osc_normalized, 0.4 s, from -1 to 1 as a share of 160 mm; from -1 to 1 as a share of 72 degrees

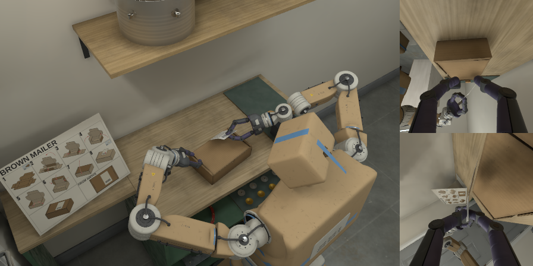R 434 -38 165, 45 82 -36, -57 -4 -82, 0, tips 0 -5 145, 0 6 146. L 443 134 134, 7 -74 -67, 100 6 4, 27, tips 0 23 146, 0 -21 146. Base. Camera -240 665 1269, 51 -42 -75, -63 -78 0

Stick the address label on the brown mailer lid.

[0.001, 0.134, -0.011, 0.004, 0.013, 0.006, 0.99, 0.000, -0.031, 0.020, 0.000, 0.043, 0.034, 0.001, 0.004, -0.001, 0.000, 0.000, 0.000, 0.56, 0.000, 0.000, 0.000, 0.000, 0.000, 0.000, 0.000, 0.000, 0.000]
